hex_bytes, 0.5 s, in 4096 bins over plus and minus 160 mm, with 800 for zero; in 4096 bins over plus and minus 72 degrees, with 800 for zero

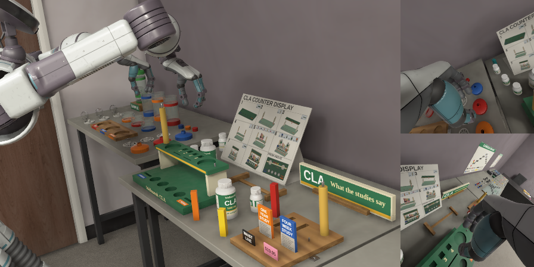R -74 410 1749, 0 100 0, 76 0 -65, 39, tips 22 28 153, 33 87 154, 9 88 155. L -292 409 2066, 1 100 -1, -72 0 -69, 37, tips 22 -29 153, 34 -87 155, 9 -87 154. Base. Camera 744, -3 29 96, 99 10 0

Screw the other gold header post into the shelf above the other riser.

73DB2D87E8037F8783ACD800800800800800800800800800B208D47FB8048045BDAEF800800800800800800800800800800800800
